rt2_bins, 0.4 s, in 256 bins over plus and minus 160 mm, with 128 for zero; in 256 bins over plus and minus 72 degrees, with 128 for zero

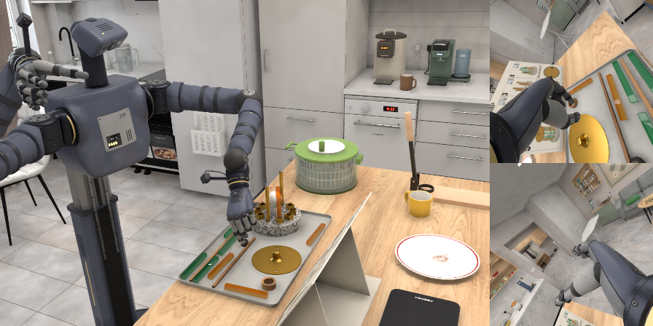R 517 -381 647, 95 29 -13, 30 -95 5, 96, tips 15 -12 123, 21 106 124, 4 106 125, -13 107 122, -28 104 102. L 602 25 109, 25 7 -97, -47 88 -6, 11, tips 15 -29 125, 15 -65 126, 7 -44 74, -10 -40 66, -21 -39 59. Camera 1409 -892 866, -60 70 -40, 77 63 -6

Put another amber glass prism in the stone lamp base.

0 128 128 128 128 128 128 0 128 128 128 128 128 128 128 128 128 128 128 128 128 128 128 138 59 100 141 113 112 227 128 128 128 128 128 128 128 128 128 128 128 128 128 128 128
